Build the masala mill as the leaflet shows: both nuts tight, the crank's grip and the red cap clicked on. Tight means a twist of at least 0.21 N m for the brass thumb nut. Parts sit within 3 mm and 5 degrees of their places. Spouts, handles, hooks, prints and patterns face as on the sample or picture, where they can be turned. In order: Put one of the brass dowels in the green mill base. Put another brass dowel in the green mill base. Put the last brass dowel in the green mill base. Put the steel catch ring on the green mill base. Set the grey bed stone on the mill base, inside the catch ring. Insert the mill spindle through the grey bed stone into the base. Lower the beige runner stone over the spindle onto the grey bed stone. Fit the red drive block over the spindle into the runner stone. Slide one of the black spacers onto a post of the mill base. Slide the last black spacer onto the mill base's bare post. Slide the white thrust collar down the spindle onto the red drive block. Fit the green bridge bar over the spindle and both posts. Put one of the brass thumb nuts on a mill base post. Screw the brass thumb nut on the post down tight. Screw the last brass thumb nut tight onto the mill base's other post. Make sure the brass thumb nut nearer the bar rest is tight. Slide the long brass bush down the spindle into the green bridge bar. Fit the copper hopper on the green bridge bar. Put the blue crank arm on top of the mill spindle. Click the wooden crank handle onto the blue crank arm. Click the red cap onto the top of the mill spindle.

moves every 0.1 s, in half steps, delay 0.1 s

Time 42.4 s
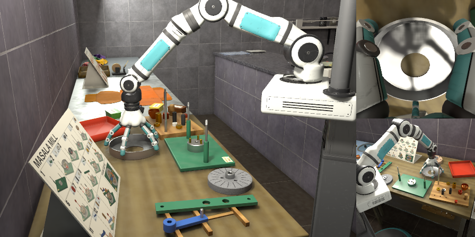C517 R452623562500600500535500406158t500394636i602467636m563587636r437587636l398467636e529493557

Rt500501500i498501501m497496503r502498501l502501501
Rt500512505i481506509m489485508r512483509l519506509
Rt500526509i460512512m477467512r525465512l539512512
Rt500538512i443518512m466454512r535452512l556518512
R504498502
R506484501t500537511m467455511
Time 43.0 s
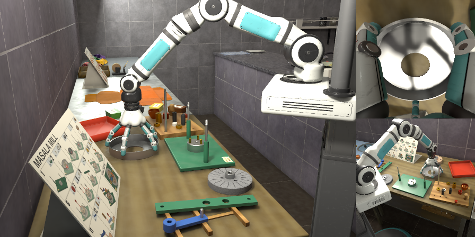C517 R452623562500600500535500406158t500397638i599468637m561584637r439584637l401468637e529493557

R510464497l555517511
R524436486500498500500
R545418473500496500500
R564418465500492500500
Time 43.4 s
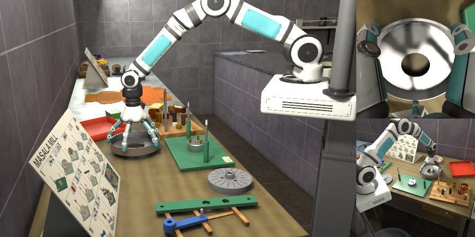C517 R456614560500600500536500407158t500397638i599468638m561584637r439584637l401468637e535482555

R580430463500492500500
R591444464499492498500
R599454468499490498500
R605466476499488498500
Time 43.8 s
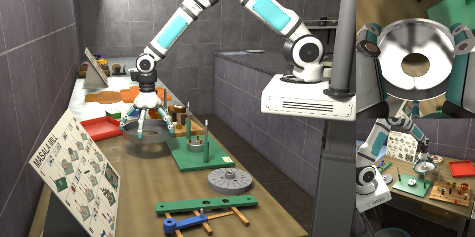C517 R474601552500600500542500409158t500397638i599468638m561584637r439584637l401468637e549465551

R610474485500490500500
R610482495500490500500
R611488502499490498500
R604502512500490497500
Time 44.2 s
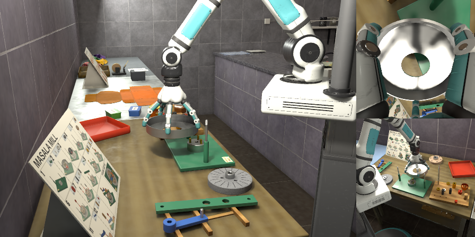C517 R497597549499600500549501413158t500397638i599468638m561584637r439584637l401468637e564454550

R592516517500492497500
R561524513499494498500
R532524508
R514518504
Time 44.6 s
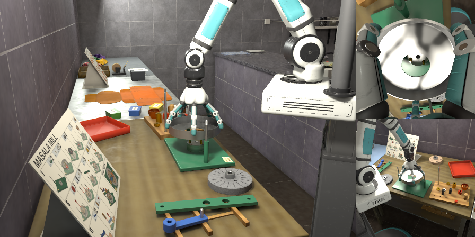C517 R513601552500600500554500416158t500397638i599468638m561584637r439584637l401468637e567453552

R507510502
hold
Ri444516511m468455511r533452511l555516511
hold
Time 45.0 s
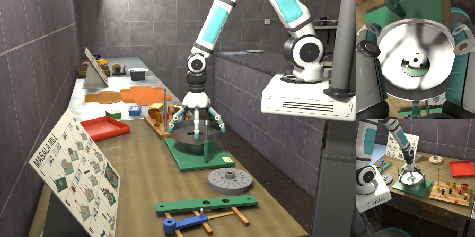C517 R514604552501600500554500416158t500397638i599468638m561584637r439584637l401468637e566453552

hold
R503508500
R503522500501500502500
R502526503
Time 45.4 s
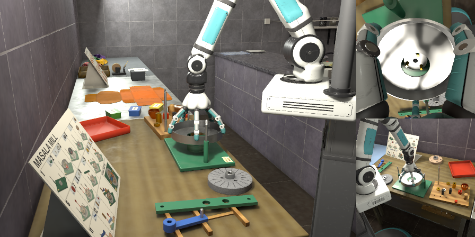C517 R514607552500600500554500416158t500397638i599468637m561584637r439584637l401468637e564455552

R502524503
R502520503
R503518500
R503518500
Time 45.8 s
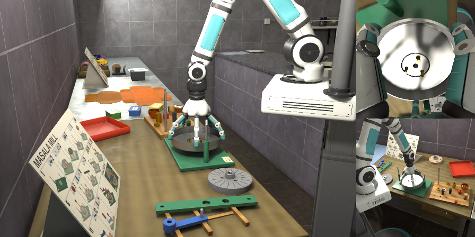C517 R514612553500600500554500416158t500397638i599468638m561584637r439584637l401468637e559458552

R503522500
R503524500
R503524500
R503512500
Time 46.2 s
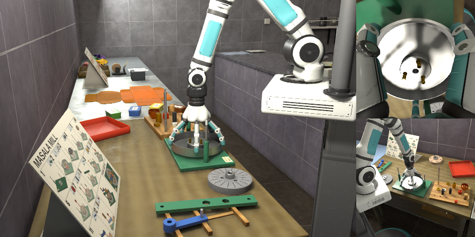C517 R514618553500600500554500416158t500397638i599468638m561584637r439584637l401468637e554461552

hold
Ri445518511m467454511r534453511l555518511
hold
R502502503t500528510i458513512m475466512r526465512l541513512
Rt500509505i487504507m492489507r508488507l513504507
R501500502t500499500i500499500m501500500r499500500l500499500
Rt500499500i501500500l500500499
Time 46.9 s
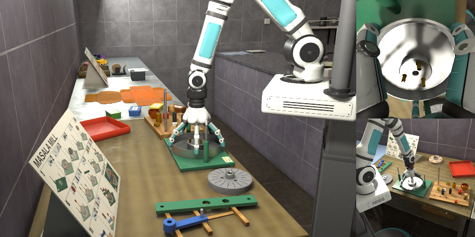C517 R514618553500600500554500416158t500395637i600467637m562585637r438585637l400467637e553462552

Rt500500499i500500499m500500499r500500499l500500499
R503498500i500500499m500500499r500500499
Rt500498498i502499499m501502499r499502499l498499499
R503496500t500493493i507498496m504507496r496506496l493498496
R503492500t500491492i509497494m506509494r494508494l489497494
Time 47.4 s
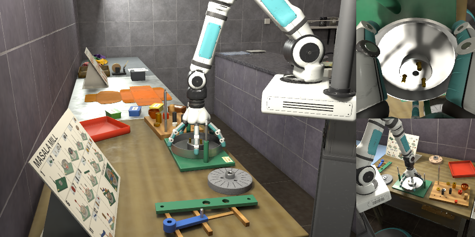C517 R514619553500600500554500416158t500393635i603467635m564587635r437587635l398467635e553462552

R503482500t500495495i505498496m504505496r496505496l493498496
R501470502t500499500i501500499m501501499r499502499l499500499
R504466502i499500501m499498501r501499501l503501502
R504468502r501499501
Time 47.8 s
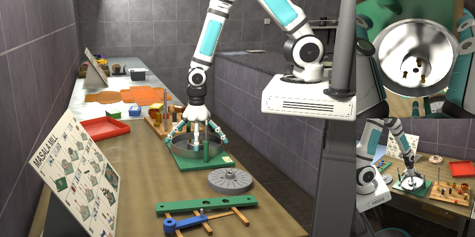C517 R514614553500600500554500416158t500386629i608465632m568593631r433593631l391465631e558458552

R503480500t500501501m499499501
hold
hold
hold
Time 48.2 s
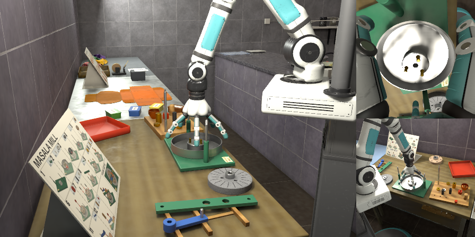C517 R514611553500600500554500416158t500387631i608465632m567592632r433592632l392465632e560457552

R504482502t500502502m499499501r501499501l501500501
R503462500t500506505i496502502m497496503r503495503l505502503
R498436491t500509507i492503505m495493506r505493506l508503506
R493420478t500511508i490503507m494491507r506491507l511503507
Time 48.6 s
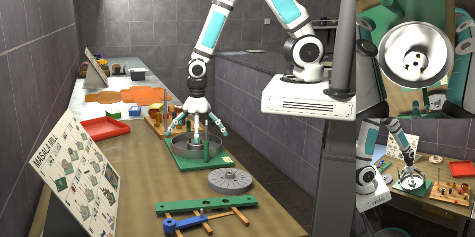C517 R514606552500600500554500416158t500391634i605466634m565590634r435589634l395466634e566453551

R484414457t500511508i489503508m494492507r506491508l510503507
R477418439t500510507i490503507m495493505r506492506l508502505
R478426426t500503502i494502504m496495504l506502504
R483434417t500502502i494502504m496495504r504495504l505502504
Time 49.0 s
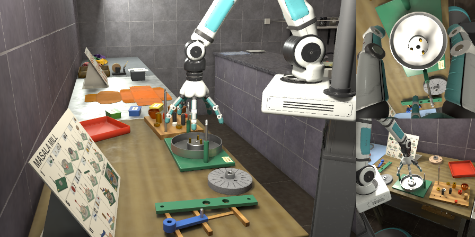C517 R510588541500600501554501416158t500404643i594469642m559581641r442580642l405469641e578448547

R492446409t500502501m497496503l505502503
R501460405
R515480402t500504501i493503503m496494503r504495503l507502503
R530502402t500511503i481506506m489484506r511485505l518506506
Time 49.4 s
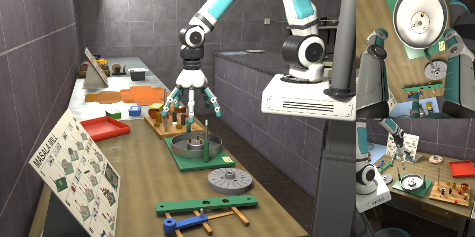C517 R509578521500600501554501416158t500406644i589471645m555576644r445576645l411471644e582447542

R545526411t500501500i500500499m500500501r500500499l500500501
R555546424i505498498r497504498
R562560436t500494499m505508497l491497497
R565568447m502503498
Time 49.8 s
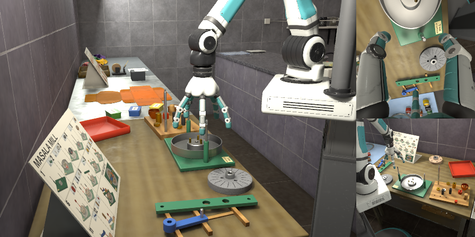C517 R519585503500600501554501416158t500409645i586472646m554574646r447573646l413472646e581448535

R564574455t500499500
R562578462
R556578471
R544574478
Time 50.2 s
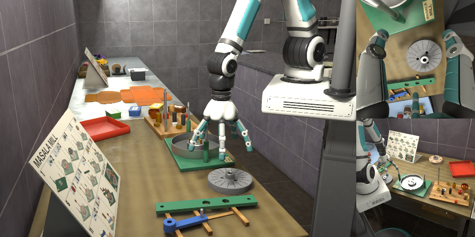C517 R532601493500600501554501416158t500407645i588471645m554575645r445575645l411471645e575453524

R529558488
R515540496
R506522501
R504510502
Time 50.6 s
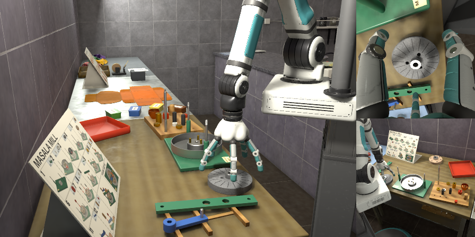C517 R538613490500600501554501416158t500407645i588471645m555575645r445575645l411471645e570458518

R501504502
R501500502
hold
hold
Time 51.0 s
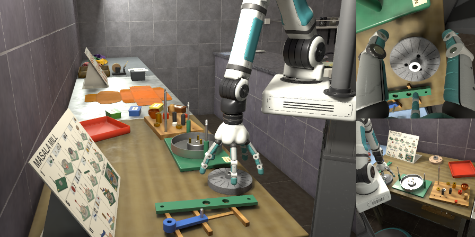C517 R538614490500600500554500416158t500407645i588471645m555575645r445575645l411471645e570458518

R500508500t500503501i498501501m499498501r501498501l504501501
R499518498t500507502i495502502m497496502r503496502l507502502
R499526498i495502501l506502501
R500530500t500503501m498497501r503497501
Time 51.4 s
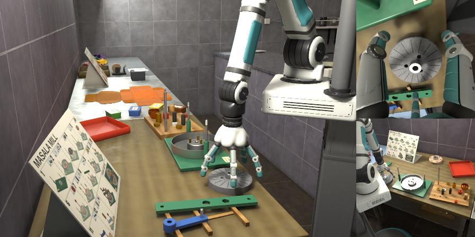C517 R537618490500600500554500416158t500413647i584473647m553572646r447572646l417473647e567461515

R501530502i495501500m497496500r503496500l505501500
R501526502497500500500i495502500m497496500r503496500l505501500
R501520502t500503500i495502500m497496500r502496500l505501500
R501512502t500504500i495502500m497496500r502496500l504502500
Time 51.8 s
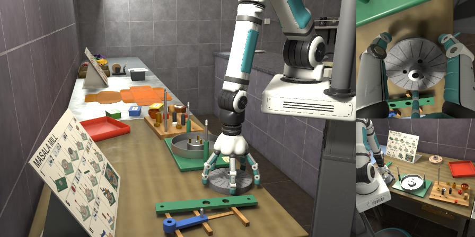C517 R537624490500600499554499416153t500414647i578475647m549568647r451568647l423474647e563465512

R501504502i495501500m498496500r502496500l504502500
R501500502t500503500i495501500m498497500r503497500l504502500
Rt500504500i496501500m498497500r503497500l504501500
Ri501500500m497497500r503497500l504501500
Rt500504500m498497500r502497500l499500500
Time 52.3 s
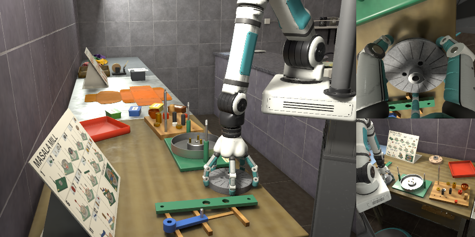C517 R537625490500600499554499416141t500420647i574476646m546563647r455563647l427476647e563466512

Rt500504499m500501500r500500499
Rt500504499r499501500l499500500
Rt500500499i498501500m499499500r501499500l502500500
Rt500514502i477507502m486480501r514481501l523507501
R501496502t500530501i456514498m473462497r527462497l544514497
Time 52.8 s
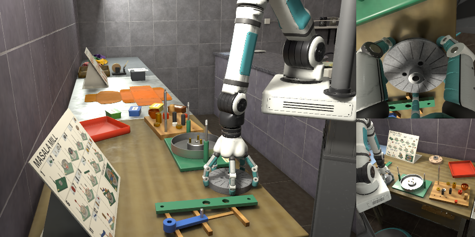C517 R537625490500600499554499416138t500423646i575476647m546563647r455562647l427476647e563466512

R501482502t500542497i442519490m464451489r535451489l557519489
R501464502
R501432502i444519490r534453489
R501398502
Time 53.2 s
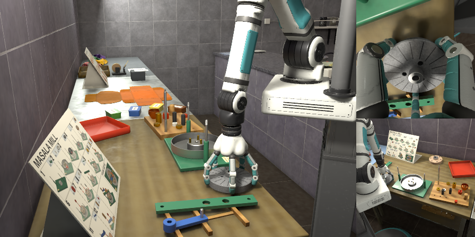C517 R537621490501600500554499416133t500425647i572476647m544560647r457560647l430477647e567461516

R501382502
R501382502
R498386507
R495390517500498500500
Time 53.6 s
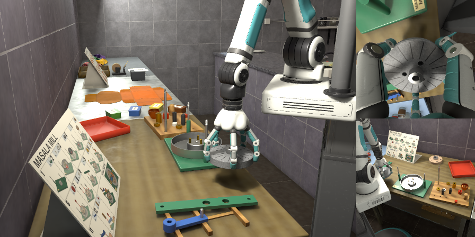C517 R537598490500600499554499416133t500425647i572476647m544561647r457560647l430477647e583449529

R488398537
R480408556500496500500
R473420572500494500500
R470432582
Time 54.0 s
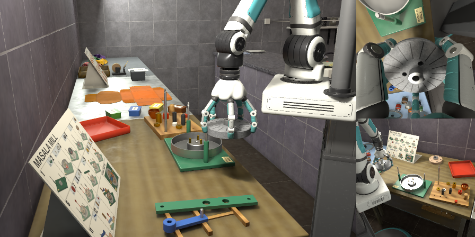C517 R534578499500600499556499417133t500425647i572477647m544561647r457560647l430477647e596444542

R469448590503496500500
R467462594503494500500
R465478598500494500500
R464492600500494500500
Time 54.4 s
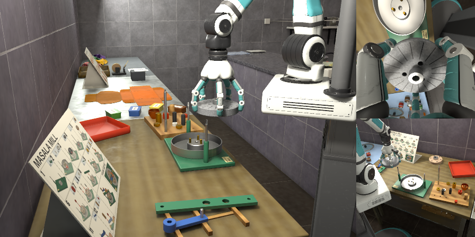C517 R527569519501600499559499419133t500425647i572476647m544561647r457560647l430477647e601443548

R464510600501494502500
R466526596501494502500
R468542589
R472556581501496502500
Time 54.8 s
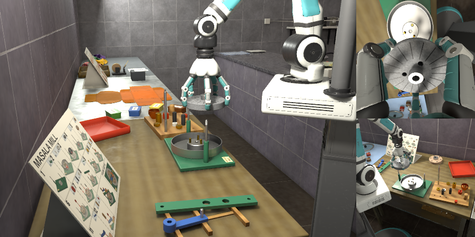C517 R519574539501600498563498422133t500425647i572476647m544561647r457560647l430477647e592444549

R479572564501496502500
R486582547
R493586526503498500500
R499580508
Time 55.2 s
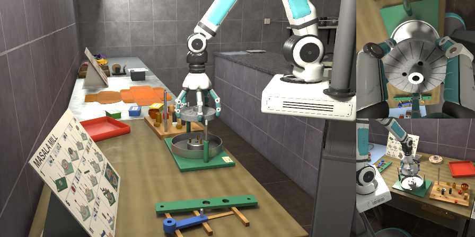C517 R514591552501600499564498423133t500425647i572476647m544561647r457560647l430477647e574449552

R503560500
R504538499t500539496i445519490r534452489l556517489
R503516500
R503504500
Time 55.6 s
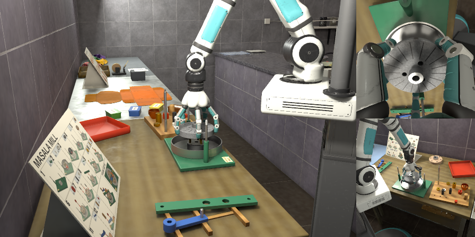C517 R514605552501600500565499424133t500425647i572477647m544561647r456560647l430477647e565454552

hold
R503494500
R503492500
hold
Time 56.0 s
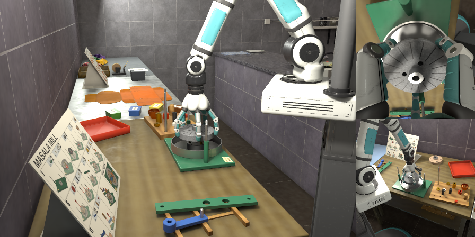C517 R514606552501600500565499424133t500425647i572477647m544561647r456560647l430477647e564454552

hold
R504496502500498500500
R507504502501496502500
R506508501501496502500
R504508502
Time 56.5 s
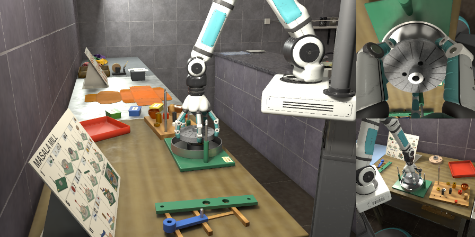C517 R514608552500600500566500425133t500425647i572477647m544561647r456560647l430477647e562455551

R501502502
hold
hold
hold
hold
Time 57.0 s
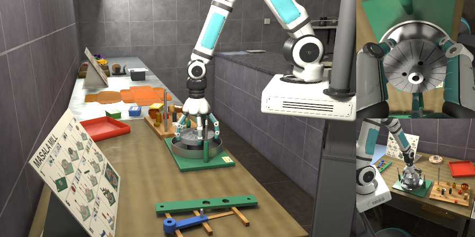C517 R514609552500600500566500425133t500425647i572477647m544561647r456560647l430477647e561456552

R503496500
R503504500
R503508500
R504504502
R503498500
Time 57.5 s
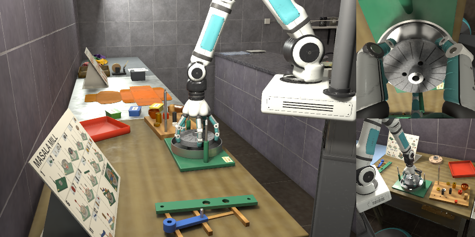C517 R514612552500600500566500425133t500425647i572477647m544561647r456560647l430477647e559458552

hold
hold
R503500500t500520501i471510500m481474500r518474500l530510500
R503498500t500501500i500500501m500500501r500500501l500500501
Rt500499500i501500500m500501500r500501500l499500500
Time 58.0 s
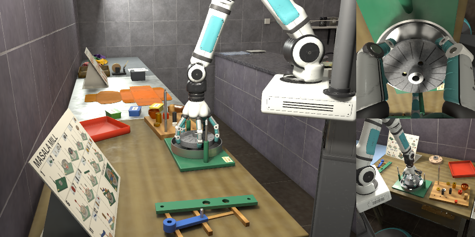C517 R514612552500600500566500425134t500425647i572476647m544561647r456560647l429477647e558458552

hold
Rt500500501m499500500r500499500
Rt500499500i500500501m500500501r499500500l500500501
Rt500496500i504499501m502503501r497503501l496499501
R504492502t500492499i508497500m505507500r495507500l491497500
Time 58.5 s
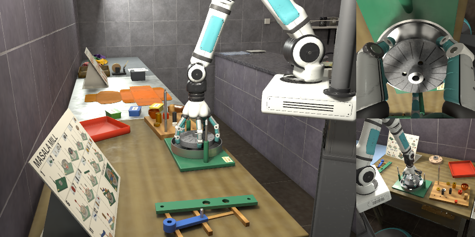C517 R514612552500600500566500425139t500422647i575475647m546563647r454562647l427476647e558458552

R504478502t500494500m504505500r496506500l493498500
R502464503t500497500i503499499m502502499r499502499l497499499
R503458500t500501500i499501499m499499499
R503462500i498501500r501500500
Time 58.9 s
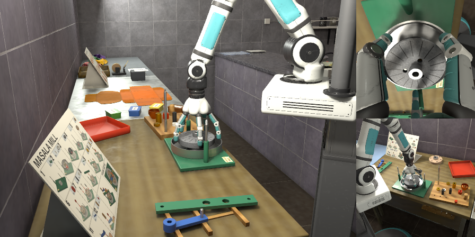C517 R514607552500600500566500425152t500415647i582473647m550568647r451567647l420474647e564454552

R503476500
hold
hold
hold
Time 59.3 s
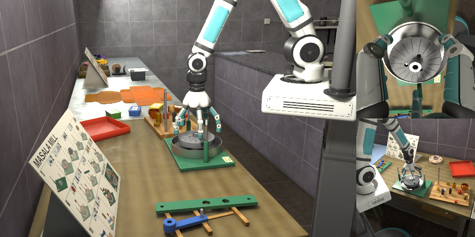C517 R514603552500600500566500425151t500417646i580474647m549567646r451568647l420474647e566453551

R501486502t500501500i499500500m499498500r501499500l502501500
R499470506t500505500i496501500m497495500r503496500l505502500
R496450514t500508500i492503500m495492500r505493500l508503500
R490436523t500510500i490503500m494491500r506492500l509503500
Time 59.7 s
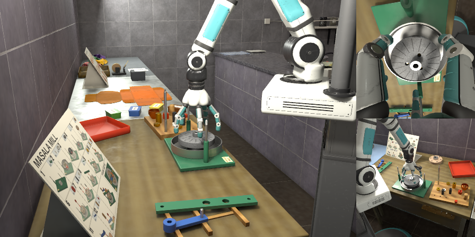C517 R514599553500600500566500425144t500420647i577475647m547564646r453565647l424475647e571451552

R482426535t500509500i490503500m493491500r506491500l510503500
R476424544i490503500m493491500r506491500l511503500
R470428552t500505500i490504500m493491500r506491500l511504500
R466432557t500505500i490504500m493491500r507491500l511504500
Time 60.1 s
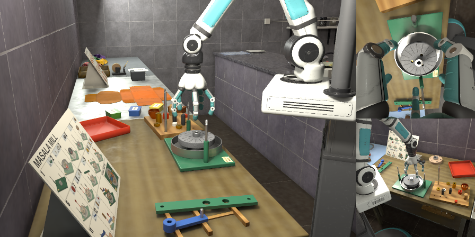C517 R509584561500600500566500425120t500430647i565479647m539553646r460555647l436479647e580447554

R464438561t500507500i490504500m493490501r507491500l511504500
R464442564500500500500t500508500i489503500m493490500r507490500l511504500
R462448568t500509500i489503500m493490500r507490500l511504500
R459452571t500509500i489503500m493490500r507490500l511504500
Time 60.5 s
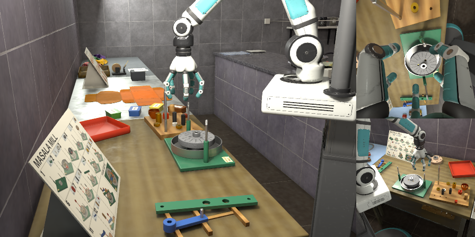C517 R500571574500600500566500425096t500438647i553483647m531542647r468544647l449483647e580447557

R457458572t500508500i489504500m493490500r507490500l512503500
R457466575t500509500i489504500m493490500r507490500l512503500
R457480575t500510500i488504500m493491500r507490500l512504500
R459494571t500511500i488504500m493491500r507491500l511504500
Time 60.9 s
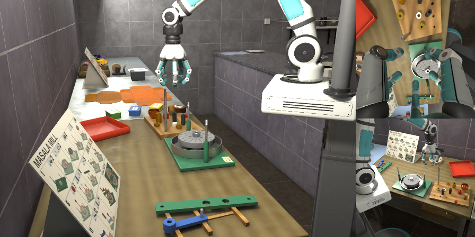C517 R490562590500600500566500425070t500449647i540487647m522531647r476533647l462487647e573450563

R469514555t500511500i488504500m497496500r503495500l507502500
R480528539t500511500i494502500m497496500r503495500l505502500
R490530520t500511500i495501500r503496500l504501500
R499524508t500508500i498501499m499499500r501499500l501500500
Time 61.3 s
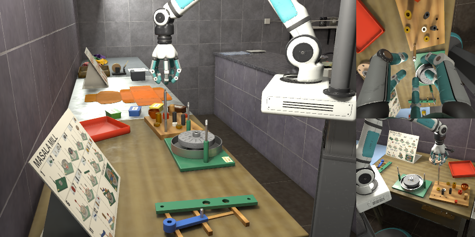C517 R483566600500600500566499425050t500463647i529491647m518524647r481525647l471490647e566455568

R504514502t500508497i486504494m492489494r509489494l514505494
R503506500t500501500i499500500m500499500r501499500l501501500
Rt500503501
Rt500507498i492503497m495493497r505493497l508502497
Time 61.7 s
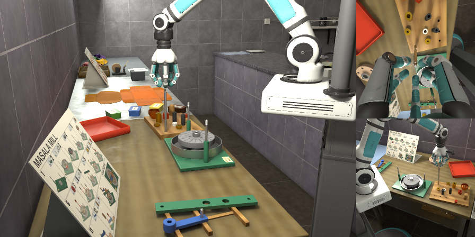C517 R483570601500600500566500425036t500470646i522492645m514519645r486520645l477493645e565456568

Rt500500501i503499501m501502501r498502501l497499501
Rt500502499i499501499m499499499r501499499l501500499
R503500500t500498501i503499502m502503502r498502502l497499502
R503506500t500504500i498501501m499499501r501498501l502501501
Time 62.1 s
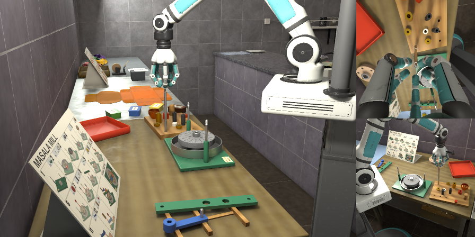C517 R483570601500600500566500425034t500473646i523493645m514519645r486520645l477493645e565456568

R503512500t500503501
R503520500t500504501i496501501m498497501r502497501l503501501
R503524500498498501500t500504500i496501500m498497500r503496500l504501500
R503522500t500505500i495501500m497496500r503496500l505501500
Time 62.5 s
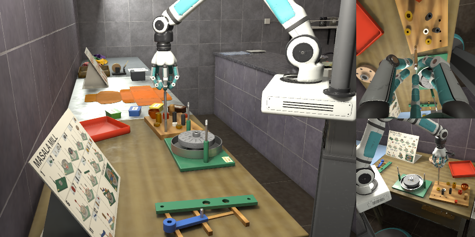C517 R483573600500600500567500425029t500477647i521493647m513518647r487517647l479493647e563457569

R503518500500500500500t500505500i495502500m497496500r503495500l505501500
R503516500t500505500i495502500m497496500r503496500l505502500
R503510500t500505500i495502500m497496500r503496500l505502500
R503504500t500505500i494502500m497496500r504495500l505502500
